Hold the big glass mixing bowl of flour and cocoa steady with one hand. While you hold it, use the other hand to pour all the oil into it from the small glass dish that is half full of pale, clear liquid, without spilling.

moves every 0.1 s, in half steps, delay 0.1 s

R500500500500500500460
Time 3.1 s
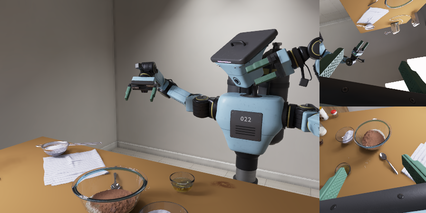C512 R475554553483561423402500522110e510555657 L579520486418544535446458427110e655563454

R500506496500500500460
R503516488503498499460
R507534474507496497460
R510554457511494497460
R518570443516490496473
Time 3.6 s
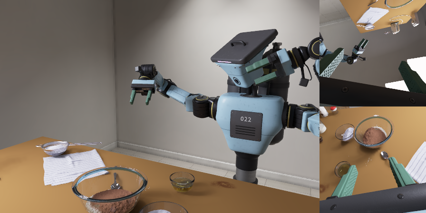C512 R476559549485564424402501520056e508554656 L579520486418544535446458427110e655563454

R530578436522488495500
R538580434526486492500
R545578434527484491500
R551572435526484492500
R556570438527484493500
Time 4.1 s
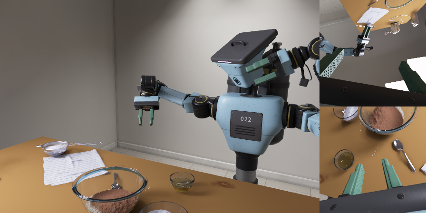C512 R485580532499579439400504507037e492554641 L579520486418544535446458427110e655563454

R562570440527484493500
R562568440523486493500e447598367
R563568442518490494500e470578384
R563570447513494498500e485560405
R554576453507496500500
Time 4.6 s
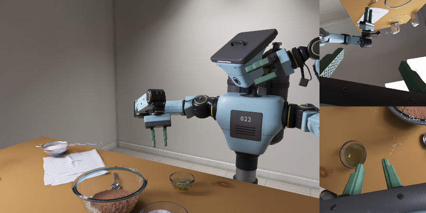C512 R502599516510590458401510497037e475576608 L579520486418544535446458427110e655563454

R541576459
R526566473
R514546485
R506524494
hold
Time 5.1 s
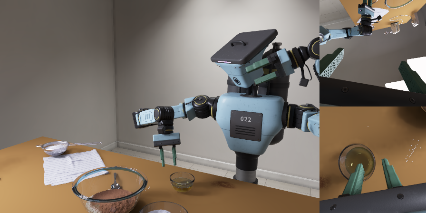C512 R510616508511591460401510496037e475587596 L579520486418544535446458427110e655563454

hold
hold
hold
R500506496
R501516494
R505530491
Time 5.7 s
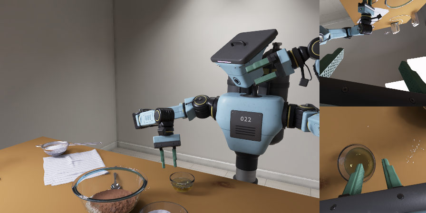C512 R510617507511591460401510496037e476588596 L579520486418544535446458427110e655563454

R503542490
R505548489
R503546490
R502534492
R500522496
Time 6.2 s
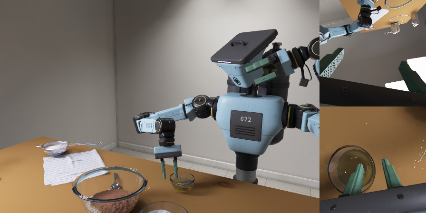C512 R511628505511591460401510496037e477593595 L579520486418544535446458427110e655563454

R499510497
hold
R500500500
hold
R500500500500500500464
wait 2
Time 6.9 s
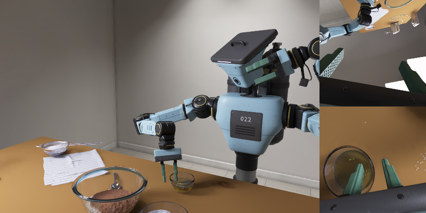C512 R511631504511591459401510496033e477594595 L579520486418544535446458427110e655563454

hold
hold
hold
hold
hold
